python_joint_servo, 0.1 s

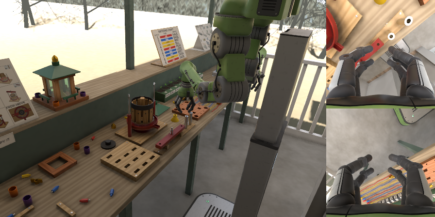R joints 85 -24 73 60 126 140 -14, 111 -581 208, 0 1 -100, 57 82 0, 36, tips 19 -26 146, 18 26 146, -18 25 146, -18 -25 146. L joints -43 -21 73 48 137 124 -135, 369 -80 164, -1 1 -100, -71 -71 0, 34, tips 18 25 147, 18 -25 147, -18 -25 146, -18 24 146. Torso joints 808. Base. Camera -186 1054 785, 47 -76 -44, -84 -55 5
right.servo_j([1.489, -0.425, 1.277, 1.047, 2.202, 2.441, -0.251])
right.gripper.move(0.036)
right.move_thumb(0.019, -0.026, 0.146)
right.move_index(0.018, 0.026, 0.146)
right.move_middle(-0.018, 0.025, 0.146)
right.move_ring(-0.018, -0.025, 0.146)
left.servo_j([-0.755, -0.372, 1.272, 0.835, 2.389, 2.165, -2.354])
left.gripper.move(0.034)
left.move_thumb(0.018, 0.025, 0.147)
left.move_index(0.018, -0.025, 0.147)
left.move_middle(-0.018, -0.025, 0.146)
left.move_ring(-0.018, 0.024, 0.146)
torso.move(0.808)
base.move(0.000, 0.000, 0.000)

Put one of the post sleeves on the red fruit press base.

right.servo_j([1.487, -0.438, 1.285, 1.056, 2.199, 2.445, -0.251])
right.gripper.move(0.037)
right.move_index(0.018, 0.026, 0.147)
right.move_middle(-0.018, 0.026, 0.146)
right.move_ring(-0.018, -0.026, 0.146)
left.servo_j([-0.750, -0.380, 1.276, 0.840, 2.392, 2.164, -2.359])
left.move_ring(-0.018, 0.025, 0.146)
base.move(-0.010, -0.028, 0.000)
